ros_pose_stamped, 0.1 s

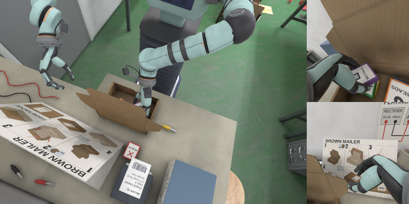R 657 -192 1074, 19 68 -70, 96 -27 0, 30, tips 13 18 105, 18 61 105, 4 60 105. L 603 43 946, 27 -28 -92, -72 -69 0, 47, tips 13 -10 105, 18 -69 105, 3 -70 105. Base. Camera 832 140 1552, -43 -7 -90, -36 93 10
right_pose: {position: {x: 0.6566, y: -0.1922, z: 1.0743}, orientation: {x: -0.735, y: -0.559, z: -0.305, w: 0.234}}
right_gripper: {position: 0.0297}
right_thumb: {thumb_x: 0.0131, thumb_y: 0.0181, thumb_z: 0.1045}
right_index: {index_x: 0.0179, index_y: 0.0605, index_z: 0.1052}
right_middle: {middle_x: 0.0038, middle_y: 0.0604, middle_z: 0.1053}
left_pose: {position: {x: 0.6029, y: 0.0428, z: 0.9461}, orientation: {x: 0.902, y: -0.383, z: 0.183, w: 0.080}}
left_gripper: {position: 0.0474}
left_thumb: {thumb_x: 0.0128, thumb_y: -0.0095, thumb_z: 0.1046}
left_index: {index_x: 0.0178, index_y: -0.0691, index_z: 0.1054}
left_middle: {middle_x: 0.0033, middle_y: -0.0699, middle_z: 0.1048}
base: {forward: 0.0000, left: 0.0000, turn_left: 0.000}

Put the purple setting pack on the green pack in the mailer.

right_pose: {position: {x: 0.6571, y: -0.1922, z: 1.0739}, orientation: {x: -0.735, y: -0.559, z: -0.305, w: 0.234}}
right_gripper: {position: 0.0299}
right_thumb: {thumb_x: 0.0131, thumb_y: 0.0183, thumb_z: 0.1045}
right_index: {index_x: 0.0179, index_y: 0.0605, index_z: 0.1057}
right_middle: {middle_x: 0.0038, middle_y: 0.0603, middle_z: 0.1053}
left_pose: {position: {x: 0.6097, y: 0.0422, z: 0.9164}, orientation: {x: 0.902, y: -0.383, z: 0.184, w: 0.079}}
left_gripper: {position: 0.0329}
left_thumb: {thumb_x: 0.0140, thumb_y: -0.0236, thumb_z: 0.1033}
left_index: {index_x: 0.0174, index_y: -0.0602, index_z: 0.1045}
left_middle: {middle_x: 0.0033, middle_y: -0.0654, middle_z: 0.1041}
base: {forward: -0.0001, left: 0.0000, turn_left: 0.000}
